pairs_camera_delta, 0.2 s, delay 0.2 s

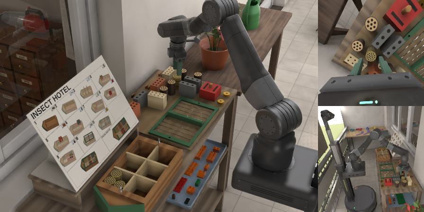R 85 -166 2048, 0 82 58, 27 55 -79, 47. Base. Camera 1995, 0 -82 -58

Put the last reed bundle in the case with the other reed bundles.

position x=+0 y=+20 z=+14 | base forward=+0 left=+0 turn_left=+0.0
